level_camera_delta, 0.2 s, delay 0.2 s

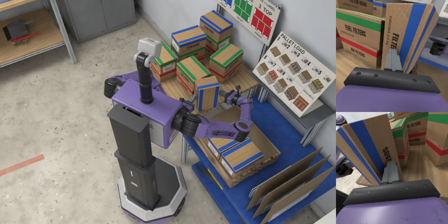R 312 1577 1340, -76 17 63, 65 11 75, 0. L 149 1581 1303, 57 3 82, 82 -1 -57, 0. Base. Camera 1705, -1 80 60, 100 2 0

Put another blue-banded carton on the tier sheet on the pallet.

R487454493479497496505 L508453496478501493501
